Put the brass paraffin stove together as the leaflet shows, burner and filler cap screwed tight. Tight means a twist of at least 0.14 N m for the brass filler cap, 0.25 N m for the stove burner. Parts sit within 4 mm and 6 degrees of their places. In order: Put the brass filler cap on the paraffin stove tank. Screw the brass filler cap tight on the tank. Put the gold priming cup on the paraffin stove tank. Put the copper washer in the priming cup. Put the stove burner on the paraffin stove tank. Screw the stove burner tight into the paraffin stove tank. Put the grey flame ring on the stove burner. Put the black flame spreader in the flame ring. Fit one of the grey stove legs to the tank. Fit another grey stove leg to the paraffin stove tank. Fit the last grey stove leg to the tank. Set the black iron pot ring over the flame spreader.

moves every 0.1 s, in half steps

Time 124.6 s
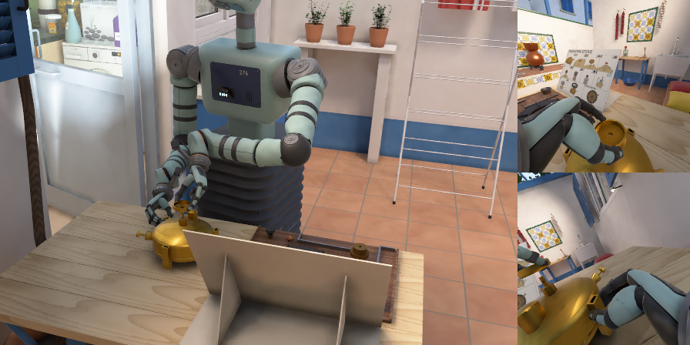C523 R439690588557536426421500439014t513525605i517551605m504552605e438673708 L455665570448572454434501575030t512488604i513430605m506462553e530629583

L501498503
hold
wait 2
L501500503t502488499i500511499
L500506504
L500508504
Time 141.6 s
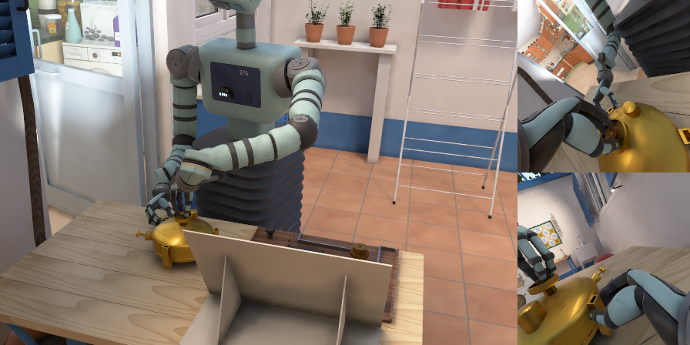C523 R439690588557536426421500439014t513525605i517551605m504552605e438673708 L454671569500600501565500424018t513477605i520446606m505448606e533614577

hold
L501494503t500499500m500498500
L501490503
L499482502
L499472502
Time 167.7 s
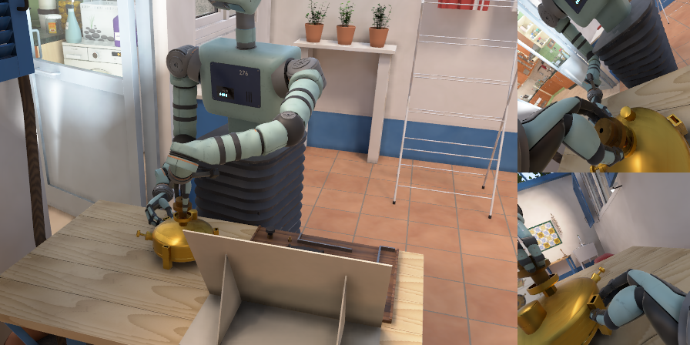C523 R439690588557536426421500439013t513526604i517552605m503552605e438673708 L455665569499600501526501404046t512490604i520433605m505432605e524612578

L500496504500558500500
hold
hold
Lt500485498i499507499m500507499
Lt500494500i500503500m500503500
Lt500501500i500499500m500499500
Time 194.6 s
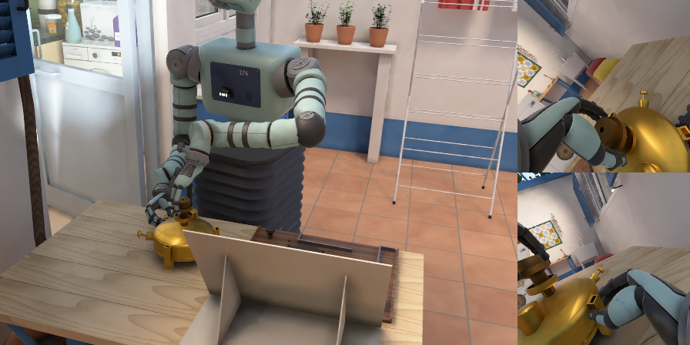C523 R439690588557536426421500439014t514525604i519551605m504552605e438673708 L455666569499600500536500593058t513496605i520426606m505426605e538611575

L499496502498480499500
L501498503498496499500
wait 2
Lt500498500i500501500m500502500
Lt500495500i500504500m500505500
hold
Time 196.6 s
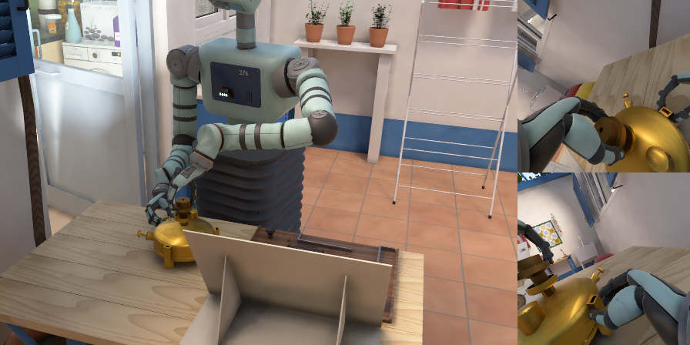C523 R439690588557536426421500439013t514525604i519551605m504552605e438673708 L455666569501600500581499558045t513490605i520432605m505432605e547609575

L501498503502604501500
L501496503501600503500
L501496503501598503500
L501498503502600501500
L501498503502604501500
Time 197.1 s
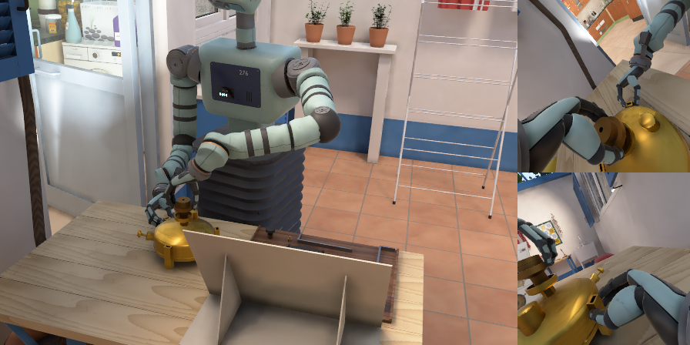C523 R439690588557536426421500439014t514525604i519551605m504552605e438673708 L455666569500600500594500467045t513490604i520432605m505432605e546608575

L500496504502610501500
L500496504500612500500
L500496504500606500500
L500496504500594500500
L500496504498570499500
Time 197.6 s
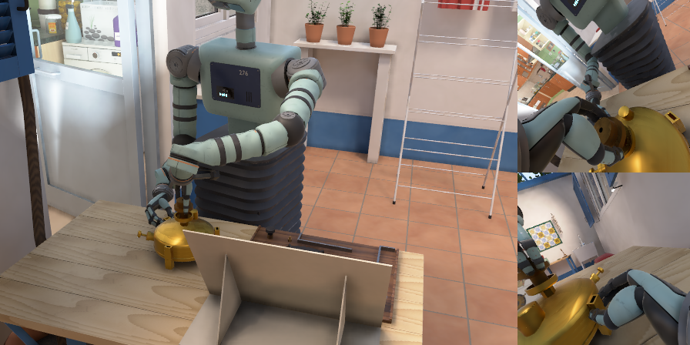C523 R439690588557536426421500439014t514525604i519551605m504552605e438673708 L455666570499600501524502403045t513490604i520432605m505432605e522612578

L500496504498534499500
L503496504
hold
L503496504499500497500
hold
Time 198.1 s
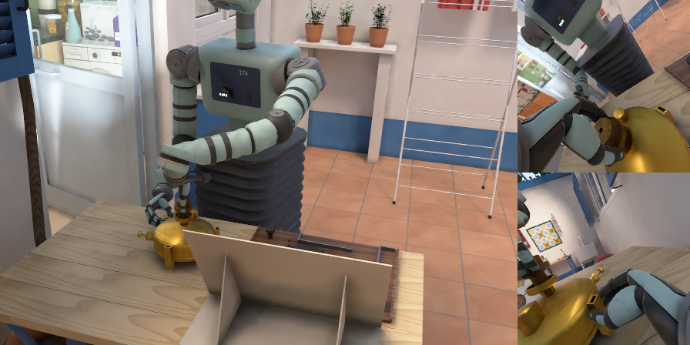C523 R439690588557536426421500439014t514525604i519551605m504552605e438673708 L455666570500600501509501400045t513490604i520432605m505433605e517611579

L501496503
hold
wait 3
L503496504
L504496504
hold
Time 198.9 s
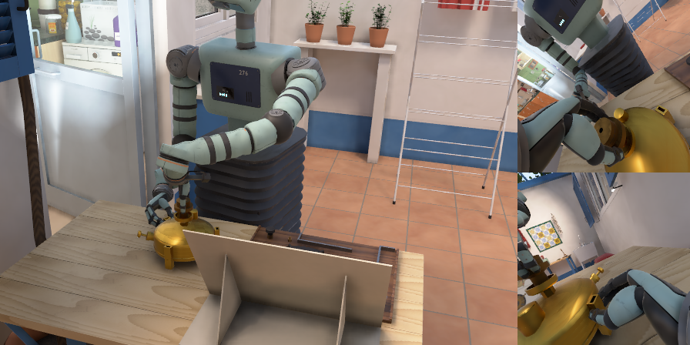C523 R439690588557536426421500439014t514525604i519551605m504552605e438673708 L455666570500600501509501400045t512491604i520432606m505433605e517611579

hold
Lt500486499i500506500m500507499
Lt500495500i500502500m500503500
Lt500501500i500499500m500499500
hold
Lt501501500i500498500m500498500
Lt501502500i500497500m500498500
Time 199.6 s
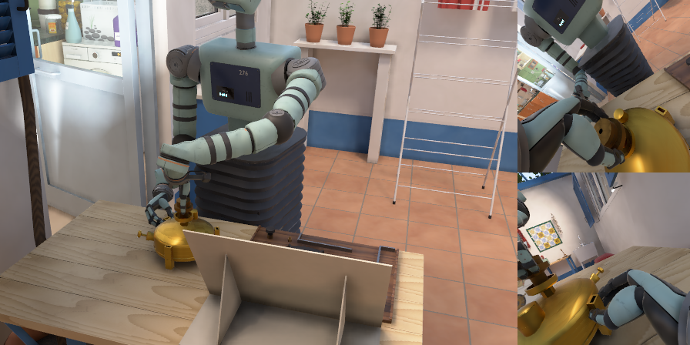C523 R439690588557536426421500439014t514525604i519551605m504552605e438673708 L456666570500600501509501400050t512493604i520431606m505431605e517611579

Lt501504500i500495500m500494500
Li500495500
Lt500502500m501496500
hold
L501496503500496500500
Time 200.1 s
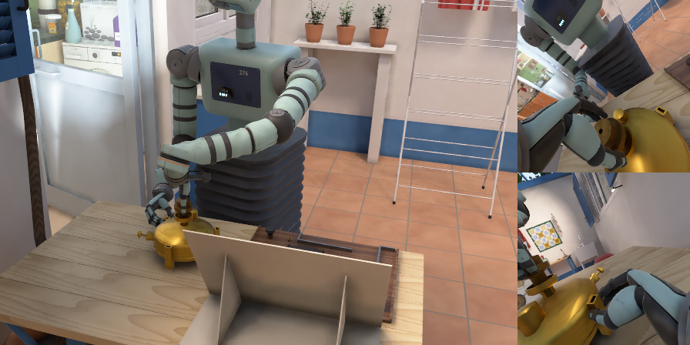C523 R439690588557536426421500439014t514525604i519551605m504552605e438673708 L455666570500600501509501400058t512497604i520426606m505425605e517611579

L501496503500468500500
L501498503500436500500
L502496501499410502500
L502496501499394502500
L500496500499390502500
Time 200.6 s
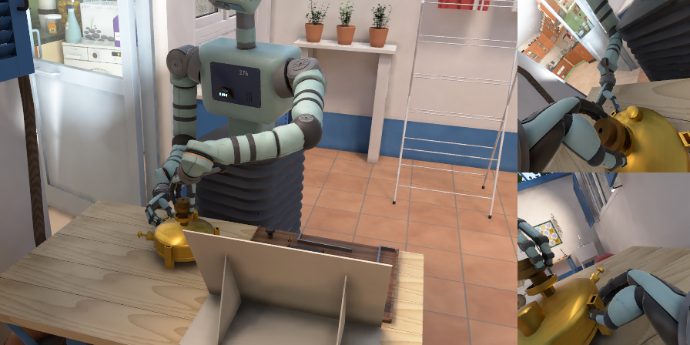C523 R439690588557536426421500439013t514525604i519551605m504552605e438673708 L455666570501600500574499433059t512497604i520425606m506425605e536613576

L500496500499390502500
L499496502499392502500
L501496503501398503500
L500496504501400503500
L500496504499400502500
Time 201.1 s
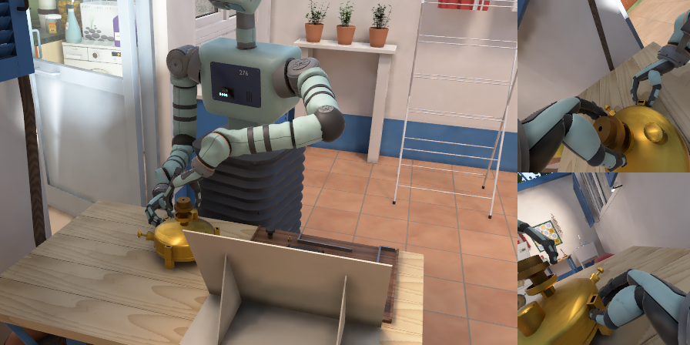C523 R439690588557536426421500439013t514525604i519551605m504552605e438673708 L456666570501600501597499525059t512497604i520425606m506425605e550607575

L499494502499396502500
L499494502499392502500
L499496502497396501500
L499496502496406500500
L499496502496432500500
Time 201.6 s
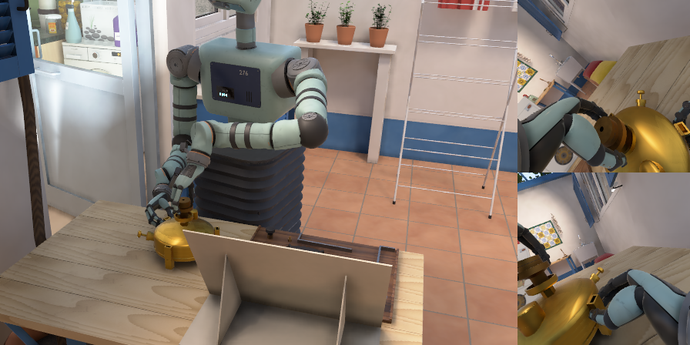C523 R439690588557536426421500439013t514525604i519551605m504552605e438673708 L455666569499600501539500592059t512497604i520425606m506425605e539612576

L499494502496468498500
hold
hold
hold
Lt500496500i500501500m500503500
Lt500494500i500503500m500505500
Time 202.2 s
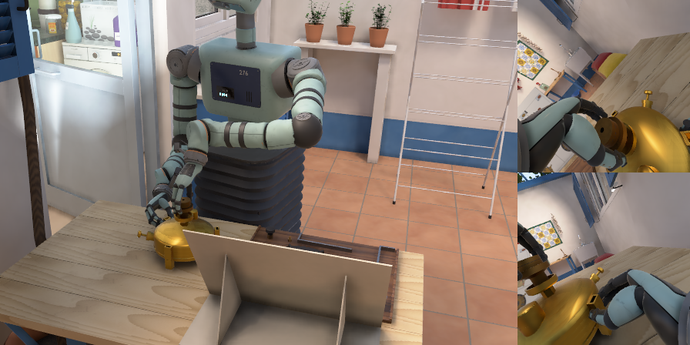C523 R439690588557536426421500439013t514525604i519551605m504552605e438673708 L455666569500600499531501595058t512496604i520425606m506426605e536612576

Rt505522492i498486495 Lm500505500
Lt500495500i500503500m500505500
Lt500501500i500503500m500505500
Lt500501500i500504500m500505500
Li500504500m500500499
L501498503i500504500m500499500
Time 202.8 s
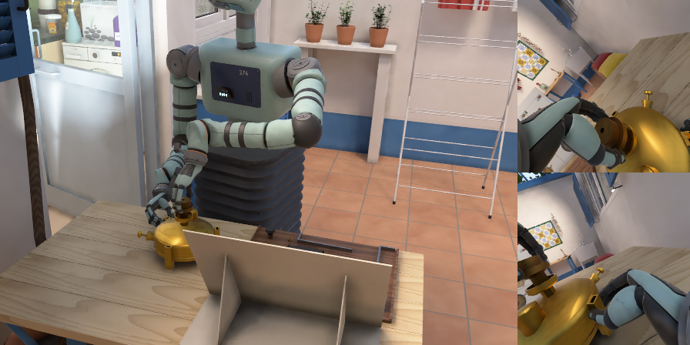C523 R439690588557536426421500439014t514525604i517551605m504552605e438673708 L455666569500600499532501595049t512494604i520432606m505432605e536612576

Lt500499500i500500499m500501500
Lt501493500i500503500m500505500
Lt501486499i500506499m500508498
Lt501482498i499509499m500509498
L501496503500506500500
L501496503500536500500t501483498i499509499m500510498
Rt503522492 L501498503502568501500
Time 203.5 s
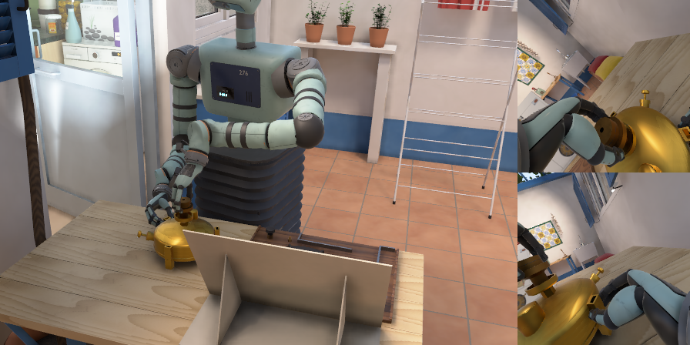C523 R439690588557536426421500439014t514525604i517551605m504552605e438673708 L455666569500600500542500591046t513491604i520432605m505433605e538612576

L501498503502592501500t500483498e562484497
L500498504500604500500
L502498505500608500500
L502498505502604501500
L501498503501600503500
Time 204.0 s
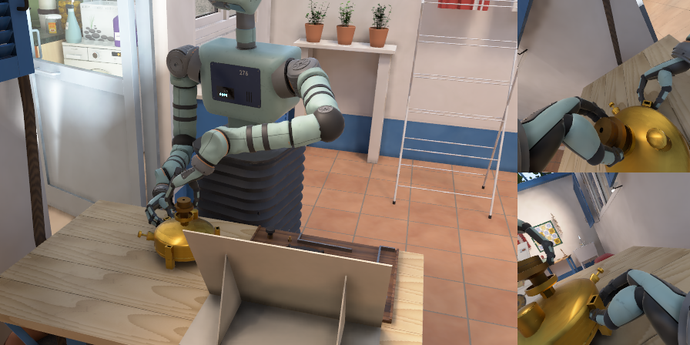C523 R439690588557536426421500439013t513525604i517551605m504552605e438673708 L455666570501600500598499520045t512491604i520432605m505433605e549606575

L500498500501596503500
L499498502502598501500
L501498503502606501500
L501498503502612501500
L501498503500612500500
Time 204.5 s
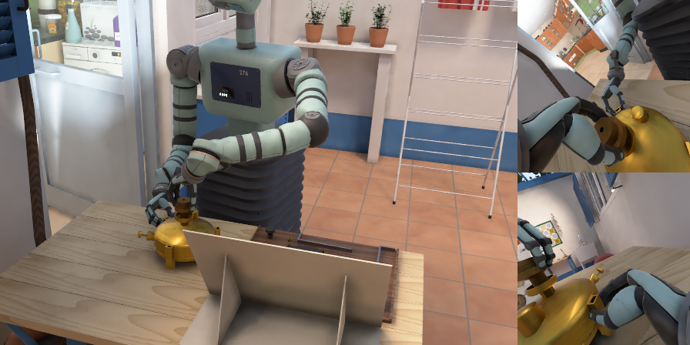C523 R439690588557536426421500439014t513525604i517551605m504552605e438673708 L455666570500600500572500430045t513491604i520432605m505433605e537612575

L500496504500606500500
L501496503500594500500
L501496503500568500500
L501496503499532497500
hold
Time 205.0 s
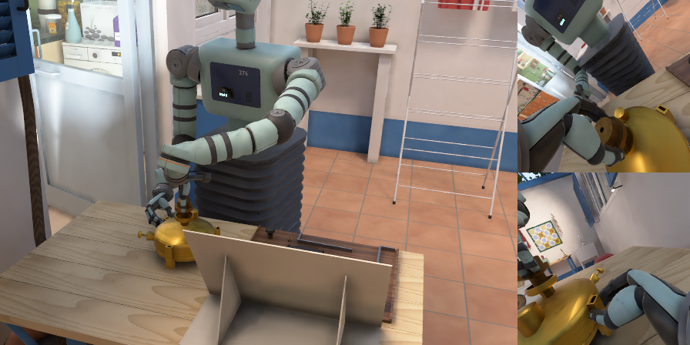C523 R439690588557536426421500439014t513525604i517551605m504552605e438673708 L455666570500600501509501400045t513491604i520432605m505433605e517611579

hold
Lt500487499i499507500m500507499
Lt500496500i500502500m500503500
Lt500501500i500499500m500499500
Lt500501500i500499500m500499500
Lt500502500i500498500m500498500
Lt500502500i500498500m500498500
Lt500505500i500495500m500494500
Lt500503500
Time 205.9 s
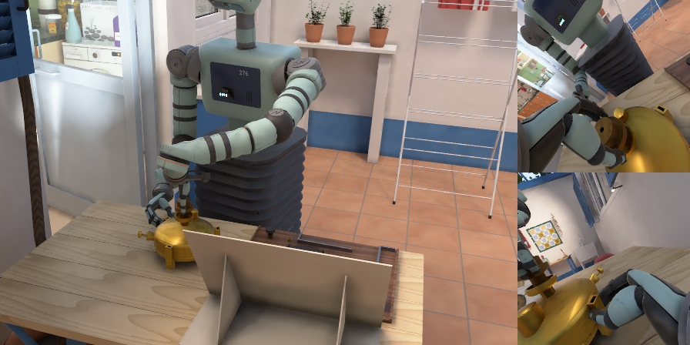C523 R439690588557536426421500439014t513525604i517551605m504552605e438673708 L455666570500600501509501400056t513495605i520427606m505427606e517611579

hold
hold
L501498503500496500500
L501498503500474500500
L501498503500450500500
L502496501499432502500
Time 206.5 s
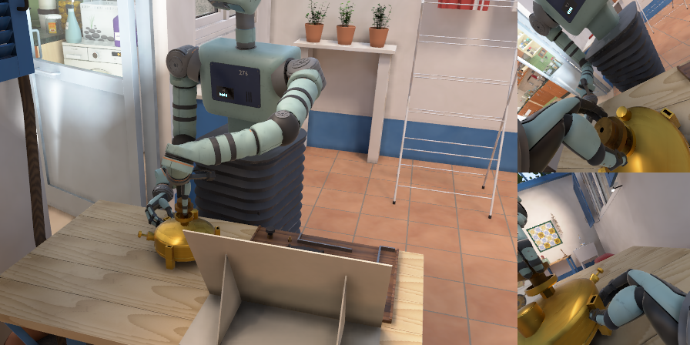C523 R439690588557536426421500439014t513525604i517551605m504552605e438673708 L455666570501600501528500404058t513496605i520425606m505425606e523612578

L502496501499422502500
L502496501500420500500
L502496501502420501500
L499496502501428503500
L499496502499440502500
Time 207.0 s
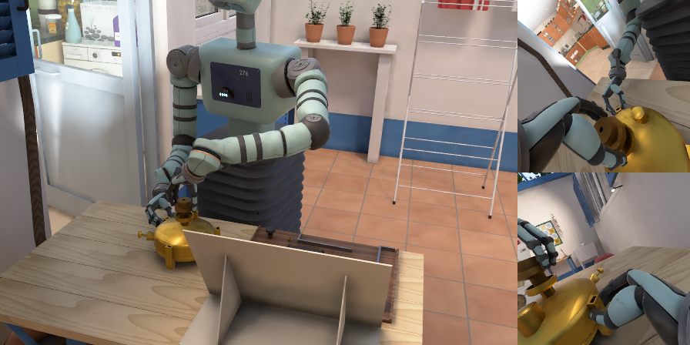C523 R439690588557536426421500439013t513525604i517551605m504552605e438673708 L455666570500600500585500447058t513496605i520425606m505425606e542612576

L501496503499464502500
hold
hold
hold
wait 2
Rt503522492m499493497 L499498502
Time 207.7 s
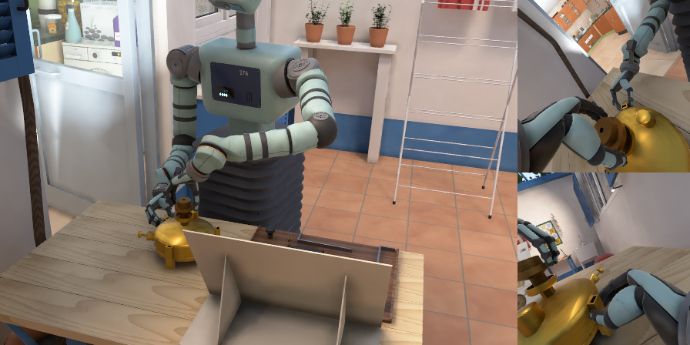C523 R439690588557536426421500439014t513525604i517551605m504552605e438673708 L455666570500600500592500461058t513496605i520425606m505425606e546612575

L499498502500498500500
hold
L499496502500500500500
hold
Lt500497500i500502500m500503500
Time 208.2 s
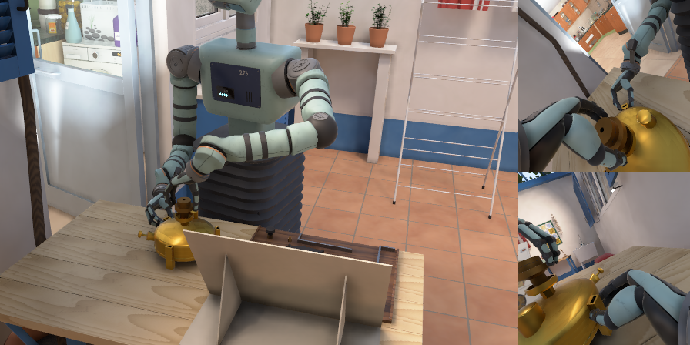C523 R439690588557536426421500439014t513525604i517551605m503552605e438673708 L455666570500600500592501461058t513496605i520425606m505425606e545612575

Lt500495500i500504500m500505500
Li500504500
Lt500496500i500504500m500505500
Lt500501500i500504500m500505500
Li500505500m500506500
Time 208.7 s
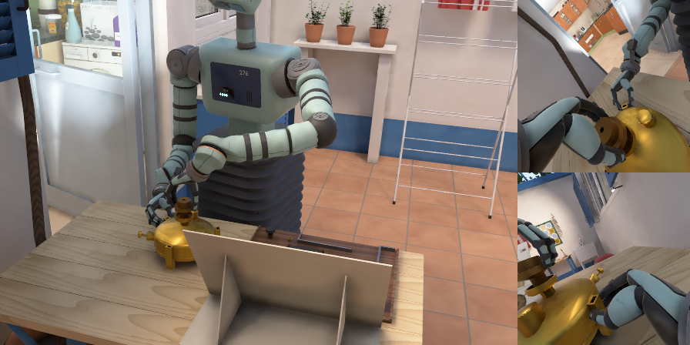C523 R439690588557536426421500439014t513525604i517551605m503552605e438673708 L455666570500600500592501461049t513493605i520431606m505432606e545612575

Li500505500m500503500
Lt500492500i499503500m500504499
Lt500483498i499506499m500507497
Lt501476497i499510499m500511497
L501498503500502500500
L500496504500514500500t501477496i499513498m500513497
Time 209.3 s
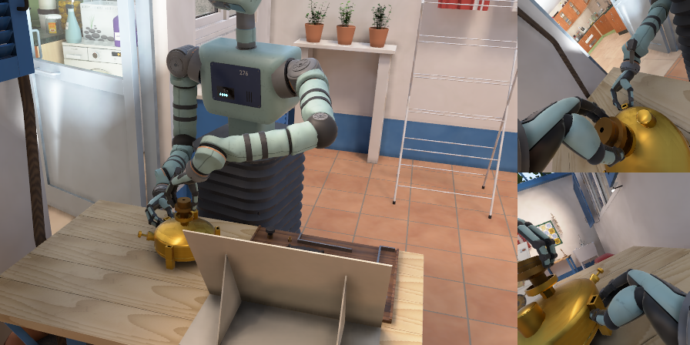C523 R439690588557536426421500439014t513525604i517551605m503552605e438673708 L455666570500600500592501461045t513491605i520433606m505434605e545612576

Rt502522492 L500496504500524500500
L501498503500530500500
L501496503500532500500
L501496503500534500500
L501498503500538500500
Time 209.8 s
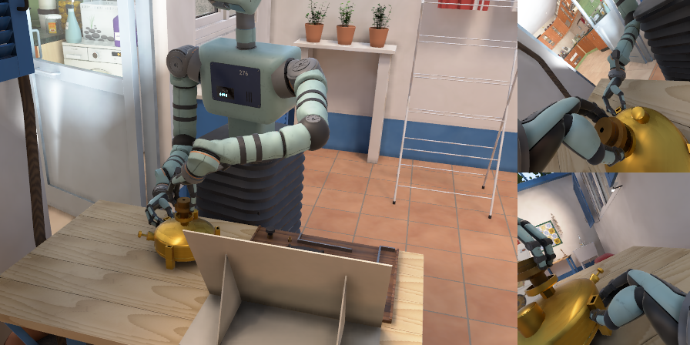C523 R439690588557536426421500439013t513525604i517551605m503552605e438673708 L455666570500600501578501437045t513491605i520433605m505434605e540614576

L501496503500540500500
L501496503498540499500
L501496503498540499500
L501496503500542500500
L501496503500540500500
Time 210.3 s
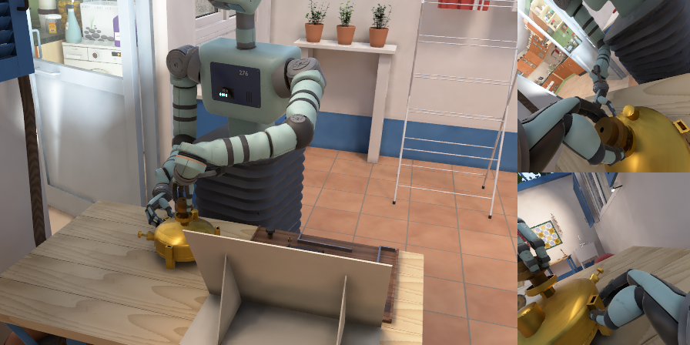C523 R439690588557536426421500439014t513525604i517551605m503552605e438673708 L455666570500600501548501412045t514491605i520433605m505434605e529614577

L501496503500540500500
L503496504498536499500
L503496504498534499500
L503496504500532500500t497477496
L503496504500528500500
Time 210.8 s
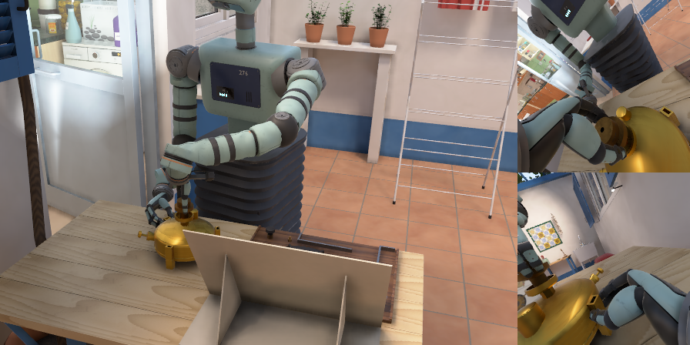C523 R439690588557536426421500439014t513525604i517551605m503552605e438673708 L455666570500600501517501401045t516491605i520433605m505435605e519613579

L504496502500518500500
hold
Lt495477496i500512498m501511497
hold
L502496501500500500500
hold
Lt494477495
hold
Lt495481497i499510499m501510498
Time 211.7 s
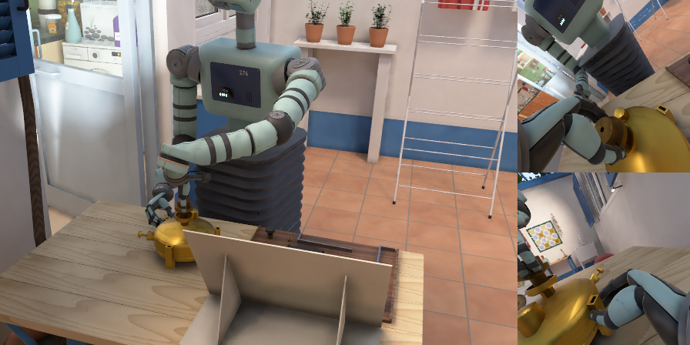C523 R439690588557536426421500439014t513525604i517551605m503552605e438673708 L455666570500600501510501400045t515491604i520433605m504434606e517613580

Lt497492499i500504499m500504499
Lt500501500i500499500m500500499
Lt500501500m500499500
Lt500502500i500499500m500499500
L501498503t500502500i500498500m500498500
Lt500504500i500496500m500496500
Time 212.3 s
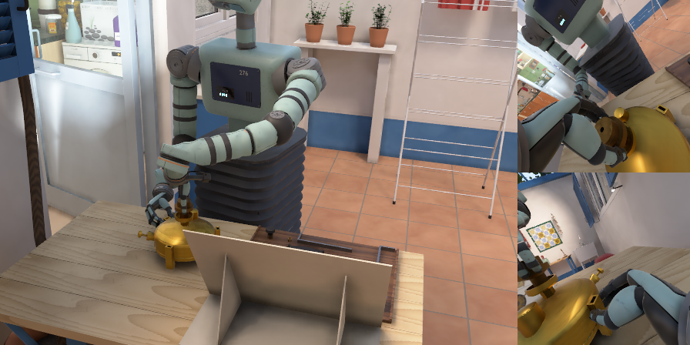C523 R439690588557536426421500439014t513525604i517551605m503552605e438673708 L455666570500600501510501400050t516493604i520430605m504432606e517612580

Lt498505500i500495500m501492500
L501496503t498502500m501494500
Lt498500500m501497500
Lt498499500
hold
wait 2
